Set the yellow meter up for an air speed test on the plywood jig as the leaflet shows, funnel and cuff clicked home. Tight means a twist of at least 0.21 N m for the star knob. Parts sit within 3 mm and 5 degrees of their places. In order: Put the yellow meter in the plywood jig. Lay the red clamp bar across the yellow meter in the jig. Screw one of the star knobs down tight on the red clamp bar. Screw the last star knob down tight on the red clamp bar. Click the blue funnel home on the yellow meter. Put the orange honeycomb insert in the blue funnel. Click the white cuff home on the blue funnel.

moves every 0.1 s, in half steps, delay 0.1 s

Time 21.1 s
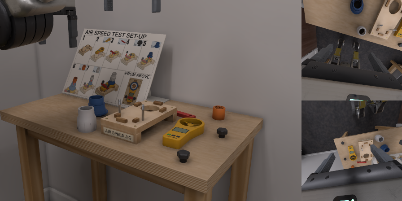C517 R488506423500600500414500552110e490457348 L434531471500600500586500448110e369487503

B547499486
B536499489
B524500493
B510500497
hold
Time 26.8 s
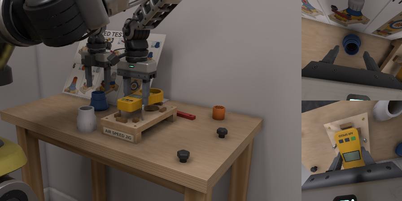C517 R487575472500600500417500556053e518479421 L451575521501600500583500445075e379510528

hold
hold
hold
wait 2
R502502502
R502506502502500498500 L500504500
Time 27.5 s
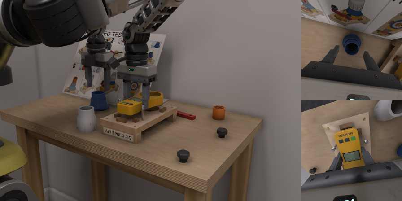C517 R487576472500600500417500556053e518480421 L451575521501600500583500445075e379511528

R500508500 L500518500
R500508500 L500532498500500502500
R500514500e504516504 L500538498
R500520500e506520504 L500536500
R500518500e504516504 L500522500
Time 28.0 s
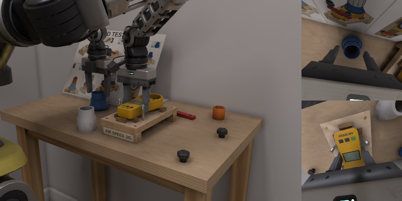C517 R487580472501600500417500556053e519482423 L451582520499600500583500445075e380513528

R502510500e502508502 L500508500
R502508500e502508502
hold
L500500500500500500460
L500500500500500500460
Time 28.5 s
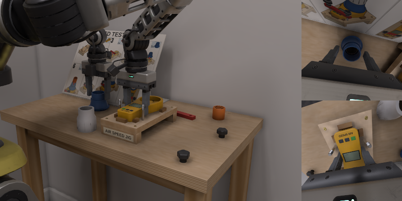C517 R487581472500600500417500556053e519484423 L451584520500600500583500445075e381515528

L500498500500500500460
L500500500500500500490
L500490500500500500490
L496472502500500500490
L480452507
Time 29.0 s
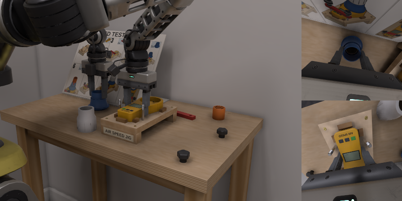C517 R487581472500600500417500556053e520484423 L451582520500600500583500445049e380514528

L453436514
L443446516
L454480512
L474504507
hold
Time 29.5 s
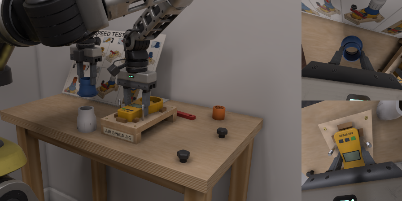C517 R487581472500600500417500556053e520484423 L440572523500600500583500445049e369509530

hold
hold
R500500500500500500500
hold
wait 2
R500500500500500500514
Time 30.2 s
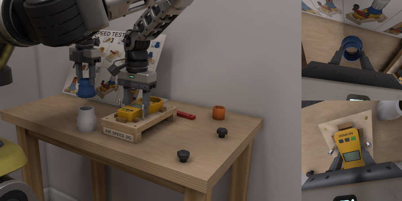C517 R487581472500600500417500556053e520484423 L439573524500600500583500445049e368509530

hold
hold
hold
R500494500
R502480500500502498500
R508464502500512498500
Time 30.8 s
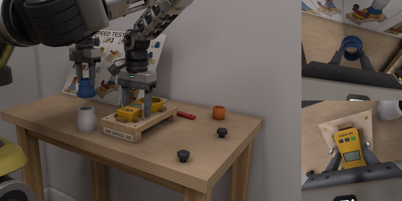C517 R487581472500600500417500556067e519484423 L439573524500600500583500445049e368509530

R526446507500536498500
R546442512500560500500
R560458514500580500500
R566480514500592500463e507498478
R568490516500594500500e507502484
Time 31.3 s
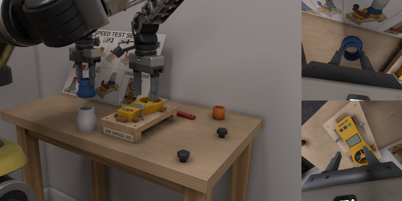C517 R496569474501600500446500584067e519478416 L439572524500600500583500445049e368509530

R570496516500594500500
R570496516500594500500
R568498514500594500500
R566502514500590500500
R556508514500576498500
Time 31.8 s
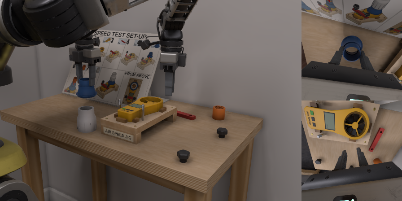C517 R512567478500600500522501598030e520478415 L439573524500600500583500445049e368509530

R536516509500550498500
R518516505502526500500
R506510500502510500500
R502504500
hold
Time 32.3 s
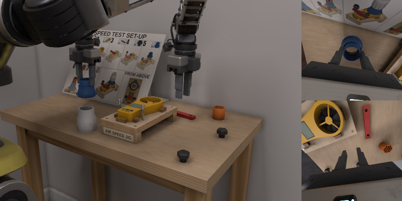C517 R523570480500600500566500575030e520480417 L439573524500600500583500445049e368509530

hold
hold
R502498496500502500500
R508494492500504500500
R517492485500508500500
R525490477500512502500
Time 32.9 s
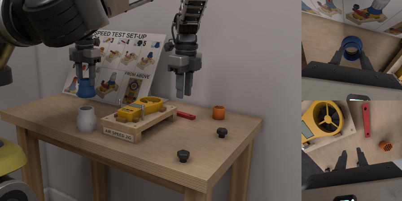C517 R524570479500600500568500574030e520480416 L439573524500600500583500445049e368509530

R529486469502516502500
R533484463502518502500e505488460
R535484457504522504500e503486456
R536482451504526508500e504488448
R536482445506530510500e504492438
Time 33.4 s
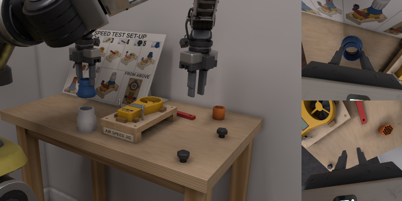C517 R533566470497600503579500561030e522477407 L439573524500600500583500445049e368509530

R532484441508532510500e502494432
R526488437508534514500e502502426
R518492437509536518500e501508424
R512498438511536522500e499514420
R500502444515536527500e497524420
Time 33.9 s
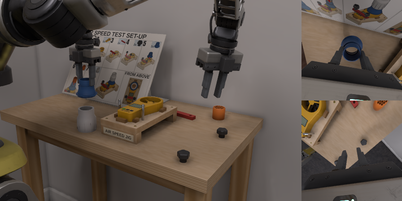C517 R540563453486598513594509534030e522477388 L439573524500600500583500445049e368509530

R488508452517536529500e495532420
R477514459517534533500e493544422
R471516471517530535500e492552430
R465520481517526535500e492558440
R462520491517520531500e492564448
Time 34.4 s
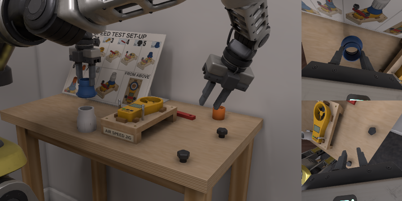C517 R535565442466587536594533507030e521487367 L439573524500600500583500445049e368509530

R464520499517512527500e493568460
R466522505513506522500e495568472
R472524507509500516500e497568482
R476526509508494510500
R479526515506488504500
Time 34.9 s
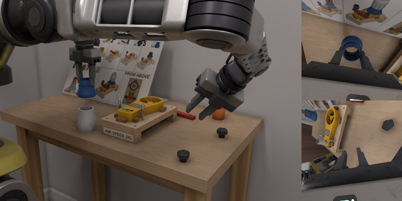C517 R526571443452573549585552506030e519505357 L439572524500600500583500445049e368509530

R479528517504484500500e504558512
R479526523502482498500e507550522
R477524531502480496500e511544532
R477522537500478494500e513542540
R477518539500474490500e513536544
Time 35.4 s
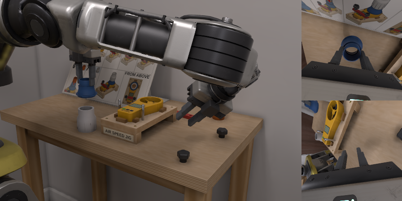C517 R520578449445572543583551521030e521519361 L439573524500600500583500445049e368509530

R477514541500474488500e514526551
R479510543498474486500e514520554
R482506545497472484500e514516558
R484500546497472482500e514508560
R489496544497472480500e514498562
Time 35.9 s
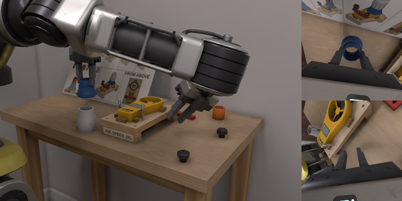C517 R514581461446579527581541542030e524526375 L439573524500600500583500445049e368509530

R495494542497474478500e512490560
R499490540497476478500e510486556
R503486536495476476500e508482556
R507482534495478474500e508472556
R511480532495480474500e506466552
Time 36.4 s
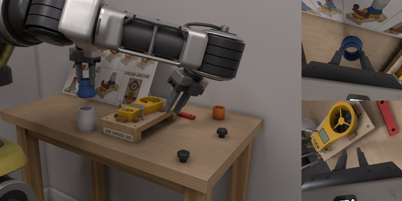C517 R513579472459590513576527559030e527524392 L439572524500600500583500445049e368509530

R515478529495482474500e503472544
R517476527497484474500e501472538
R517476525497486474500e501466536
R517476523497488476500e499470534
R517474519497490478500e497474532
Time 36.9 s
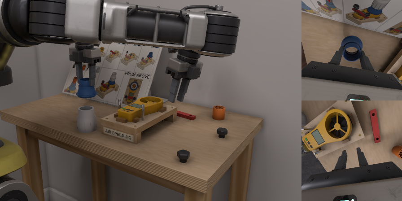C517 R518573479480598504571511570030e528515404 L439573524500600500583500445049e368509530

R518476515497492480500e497474528
R516480513497494482500e497474522 Le500502502
R516482511498494486500e499476516
R512482508498496488500
R508486506498498492500
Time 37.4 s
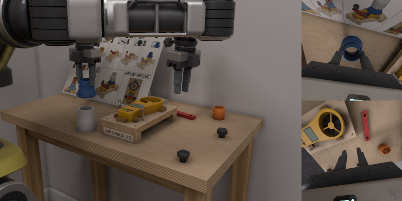C517 R522567483496600501567502574030e528508410 L439573524500600500583500445049e368509530

R504494504498498494500
hold
hold
R500500502
R502508512
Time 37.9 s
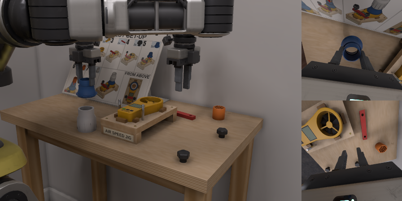C517 R523566483500600500566500575030e527507412 L439572524500600500583500445049e368508530

R503518526
R504534550
R506548570
R503560578
R504564570
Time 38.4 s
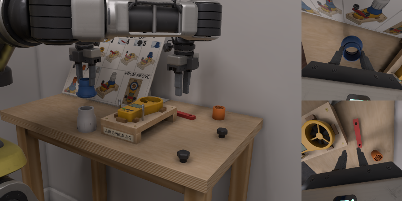C517 R524574495500600500566500575030e524510422 L439573524500600500583500445049e368508530

R502558546502500500500
R503544520
R502528506
R500514502
R500506500
